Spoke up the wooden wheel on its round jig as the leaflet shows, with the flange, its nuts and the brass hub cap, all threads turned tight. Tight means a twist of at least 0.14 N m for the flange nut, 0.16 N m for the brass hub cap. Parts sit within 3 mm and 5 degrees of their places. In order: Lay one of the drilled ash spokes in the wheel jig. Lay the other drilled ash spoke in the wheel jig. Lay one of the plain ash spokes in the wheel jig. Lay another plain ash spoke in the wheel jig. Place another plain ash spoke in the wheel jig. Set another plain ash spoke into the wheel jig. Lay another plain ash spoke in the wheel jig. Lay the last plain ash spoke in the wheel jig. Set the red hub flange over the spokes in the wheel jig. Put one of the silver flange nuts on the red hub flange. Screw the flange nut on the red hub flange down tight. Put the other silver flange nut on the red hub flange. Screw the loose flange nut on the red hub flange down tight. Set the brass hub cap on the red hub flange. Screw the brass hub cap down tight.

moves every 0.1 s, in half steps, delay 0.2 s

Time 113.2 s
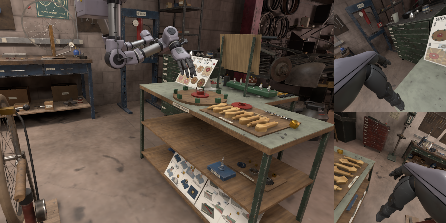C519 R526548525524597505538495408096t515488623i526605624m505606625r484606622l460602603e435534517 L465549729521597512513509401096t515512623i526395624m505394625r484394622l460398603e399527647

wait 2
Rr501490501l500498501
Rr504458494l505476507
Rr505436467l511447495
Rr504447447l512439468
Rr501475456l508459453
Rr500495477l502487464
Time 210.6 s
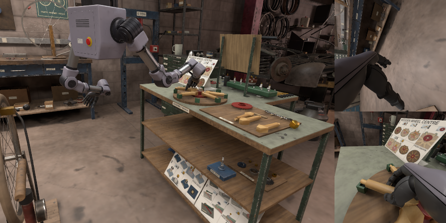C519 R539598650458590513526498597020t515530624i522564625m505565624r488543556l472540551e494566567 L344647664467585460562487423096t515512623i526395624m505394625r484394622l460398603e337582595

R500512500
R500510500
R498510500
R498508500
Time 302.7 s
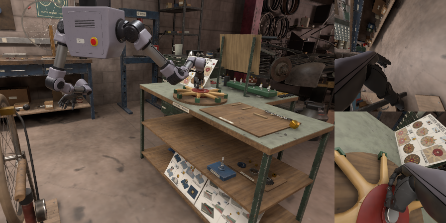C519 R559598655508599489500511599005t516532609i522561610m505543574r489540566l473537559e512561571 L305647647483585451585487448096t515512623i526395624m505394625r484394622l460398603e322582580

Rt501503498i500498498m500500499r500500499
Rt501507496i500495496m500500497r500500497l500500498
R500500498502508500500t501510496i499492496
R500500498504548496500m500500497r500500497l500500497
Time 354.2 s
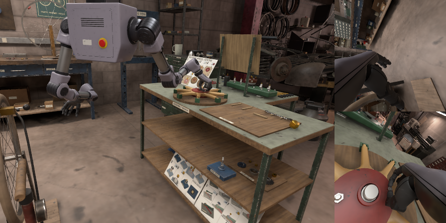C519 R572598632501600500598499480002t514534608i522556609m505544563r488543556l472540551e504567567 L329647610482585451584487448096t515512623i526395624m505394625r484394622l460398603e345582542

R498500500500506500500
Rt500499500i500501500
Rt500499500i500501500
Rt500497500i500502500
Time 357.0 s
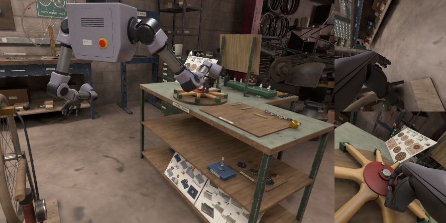C519 R572598633493599514499486599005t515532608i522560610m505544574r489540566l473538559e531563537 L328647610482585451584487448096t515512623i526395624m505394625r484394622l460398603e345582542

Rt501502498i500497497m500500499r500500499
R500502500t501506496i499493495m500500497r500500497l500500498
R500502500500508500500t501508496
R500502498496546504500t501506498i500495498m500500497r500500497l500500497
R500502496491588511500t501506498i499494497m500500497r500500497
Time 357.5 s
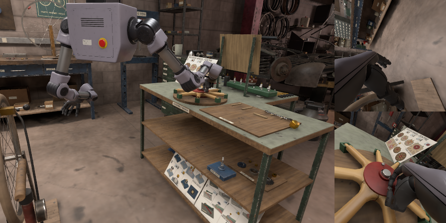C519 R572598633492599514500486599002t515534608i522558609m505544573r489540565l473538559e532563537 L328647610482585451584487448096t515512623i526395624m505394625r484394622l460398603e345582542

R498502496492612515500t501506498m500500497l500500498
R498500496491620513500t501507498i499492496m500500497r500500497l500500498
R498500498489622513500t502508497i499491495m500500497r500501497l500500498
R498500498489622513500m500500497l500501498
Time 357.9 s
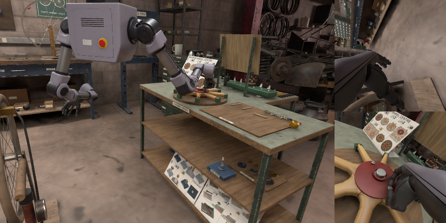C519 R572598633492599513549492587001t515535607i522558609m505544569r489540561l473538556e523570537 L328647609482585451584487448096t515512623i526395624m505394625r484394622l460398603e345582542

R498500498489622513500t502509496i499491495m500500497r500501497l500501498
R498500498489622513500m500500497l500501498
R496498500487622514500
R496498500487616514500t502507497i499493497m500501499r500501499
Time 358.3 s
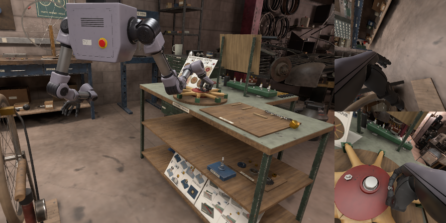C519 R572599632493599514598504519000t514535608i522557609m505544566r488541558l473539553e509572553 L328647610482585451584488448096t515512623i526395624m505394625r484394622l460398603e345582542

R498498500491580509500t501503499i500497499m500500501r500501500
R498498500494534503500t501500500i500501500r500500501l500500501
Rt501499500
Ri500501500
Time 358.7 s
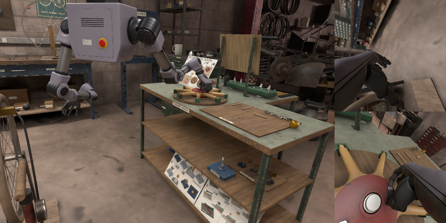C519 R571598632494599512584512447001t513535608i522557609m505544564r488542556l473539552e507561573 L329647610482585451584487448096t515512623i526395624m505394625r484394622l460398603e345582542

R500500500t500499500i500501500
Ri500501500
Rt500499499
Ri500501499
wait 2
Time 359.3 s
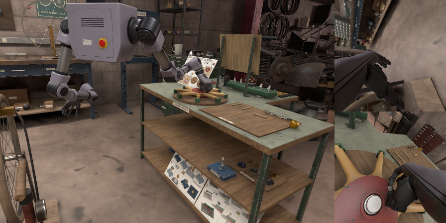C519 R571598632494599511582511444005t514532607i522560608m505544565r488542557l473539553e507560574 L328647610482585451584487448096t515512623i526395624m505394625r484394622l460398603e345582542

Rt501500501i500501501m500500503r500499502l500499502
Rm500499506r500499505l500499504
R500500500500496500500m500500506r500499506l500499505
R502500502504458496500m500500506r500499505
R502502502507412491500t501499500m500500503
R502502498509386489500m500500502r500500502l500500501
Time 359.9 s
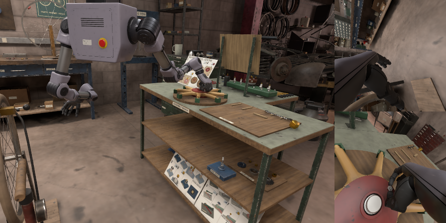C519 R571598632494599511583511445005t515532608i522561609m505543570r489541562l473538557e507560574 L328647610482585451584487448096t515512623i526395624m505394625r484394622l460398603e345582542

R502500498511380487500m500500501
R504498502512378484500l500500501
R504498502512378484500r500500501
R502498502511380487500
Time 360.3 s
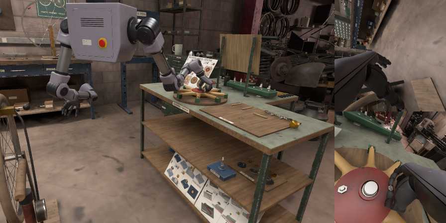C519 R571599632493599511599506513006t516531608i522561609m505543573r489540565l473538559e508571557 L328647609482585451584487448096t515512623i526395624m505394625r484394622l460398603e345582542

R502498502513376486500
R504498502513380486500
R504498502513386486500
R502498502511422493500
